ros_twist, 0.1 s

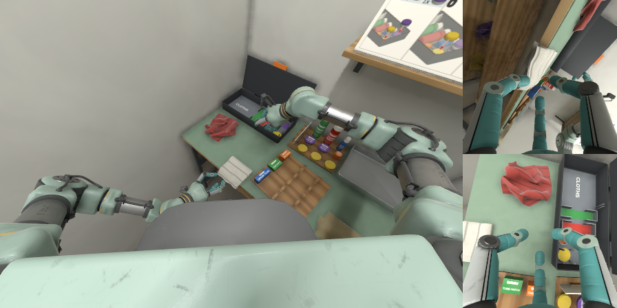R 612 -174 964, 45 35 -82, 42 -89 -15, 44, tips 0 -30 146, 26 15 147, -26 15 147. L 391 40 840, 63 -68 -37, 76 45 46, 39, tips 0 28 147, 24 -14 146, -24 -14 147. Base. Head -3 56. Camera 97 -5 1492, 55 -3 -83, -5 -100 0

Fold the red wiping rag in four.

right_twist: {linear: {x: -0.015, y: -0.012, z: 0.007}, angular: {x: 0.03, y: -0.03, z: 0.00}}
right_gripper: {position: 0.044}
right_thumb: {thumb_x: 0.000, thumb_y: 0.000, thumb_z: 0.000}
right_index: {index_x: 0.000, index_y: 0.000, index_z: 0.000}
right_middle: {middle_x: 0.000, middle_y: 0.000, middle_z: 0.000}
left_twist: {linear: {x: -0.013, y: -0.011, z: 0.007}, angular: {x: 0.03, y: -0.03, z: 0.00}}
left_gripper: {position: 0.039}
left_thumb: {thumb_x: 0.000, thumb_y: 0.000, thumb_z: 0.000}
left_index: {index_x: 0.000, index_y: 0.000, index_z: 0.000}
left_middle: {middle_x: 0.000, middle_y: 0.000, middle_z: 0.000}
cmd_vel: {linear: {x: 0.104, y: 0.062}, angular: {z: 0.20}}
head: {pan: 0.00, tilt: 0.00}
